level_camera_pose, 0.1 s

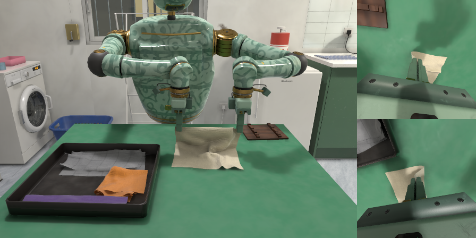R 1 383 923, -1 100 1, 8 -1 100, 2. L 217 382 907, 0 100 0, -7 0 -100, 2. Base. Camera 479, 0 36 93, 100 1 0
R500596481499600501508499600002 L554596477500600500493500400002 B500500500

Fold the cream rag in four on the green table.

R500596480499600501508499600000 L554596476500600501493501400000
